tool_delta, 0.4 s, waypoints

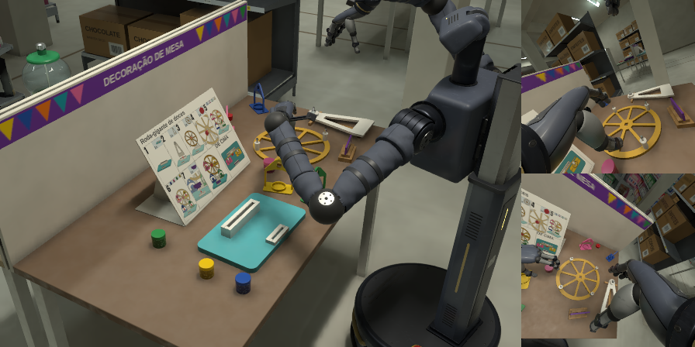R 266 617 1718, 1 100 -7, -70 5 71, 96, tips 15 -12 123, 21 106 124, 4 106 125, -13 107 122, -28 104 102. L 110 849 1625, 26 81 53, 5 54 -84, 73, tips 15 -3 124, 24 -91 125, 6 -91 125, -10 -40 66, -22 -39 59. Base. Camera 1049, 0 54 84, 100 0 0

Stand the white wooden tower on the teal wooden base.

R500500500500500500500 L543378586466507540501t500500501i500500501m500501500r500500500l500500501 B500500500
